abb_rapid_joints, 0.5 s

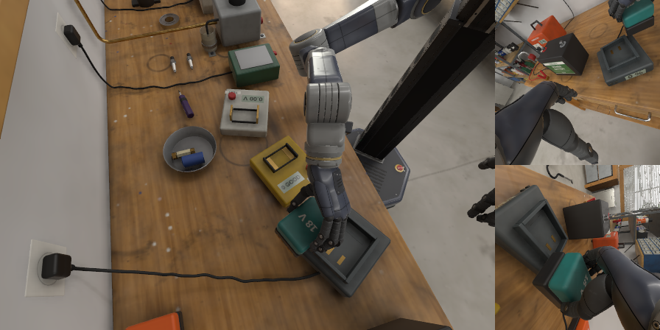R joints 33 76 -55 62 68 -64 -62, 714 -212 133, 54 -22 -81, 38 93 -1, 66, tips 17 7 125, 21 88 125, 4 88 125, -13 88 122, -27 84 109. L joints 23 88 -65 102 55 -104 67, 496 56 172, 0 0 -100, -100 0 0, 96, tips 15 12 123, 21 -106 124, 4 -106 125, -13 -107 122, -28 -104 102. Torso joints 535. Camera 873 -252 627, -39 -23 -89, -49 87 -1
T_ROB_R: MoveAbsJ [32.7,75.8,-55.1,62.3,68.4,-63.7,-61.7], vmax, fine, tool0;
T_ROB_R: g_MoveTo 65.8;
T_ROB_R: Set_thumb [17.1,7.2,124.7];
T_ROB_R: Set_index [21.1,88.0,125.4];
T_ROB_R: Set_middle [3.7,88.1,125.1];
T_ROB_R: Set_ring [-12.6,88.0,121.7];
T_ROB_R: Set_little [-27.3,84.1,109.0];
T_ROB_L: MoveAbsJ [22.7,87.6,-64.8,102.2,55.4,-104.0,66.5], vmax, fine, tool0;
T_ROB_L: g_MoveTo 96.0;
T_ROB_L: Set_thumb [15.0,12.0,123.1];
T_ROB_L: Set_index [21.1,-105.7,124.2];
T_ROB_L: Set_middle [4.0,-106.2,125.3];
T_ROB_L: Set_ring [-12.6,-106.9,121.5];
T_ROB_L: Set_little [-28.2,-104.4,102.2];
Set_torso [535.1];

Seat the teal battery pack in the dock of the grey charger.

T_ROB_R: MoveAbsJ [27.3,73.7,-58.2,69.1,65.9,-62.7,-55.1], vmax, fine, tool0;
T_ROB_R: g_MoveTo 51.1;
T_ROB_R: Set_thumb [15.1,44.2,116.7];
T_ROB_R: Set_index [20.2,66.9,123.4];
T_ROB_R: Set_middle [4.0,76.5,123.3];
T_ROB_R: Set_ring [-12.4,83.3,121.7];
T_ROB_R: Set_little [-27.3,84.4,109.0];
T_ROB_L: MoveAbsJ [22.7,87.6,-64.8,102.2,55.4,-104.0,66.6], vmax, fine, tool0;
